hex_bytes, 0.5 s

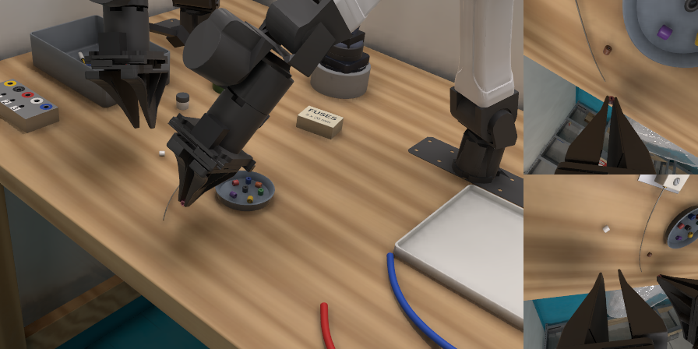R -118 487 837, 8 90 -43, 95 -20 -24, 20. L -46 513 703, -54 81 -25, 76 34 -55, 7. Camera 556, 5 56 83, 100 -9 0

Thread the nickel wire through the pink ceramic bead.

686AC59FA9B56046E9BC377281F7C7AFE65254EECF
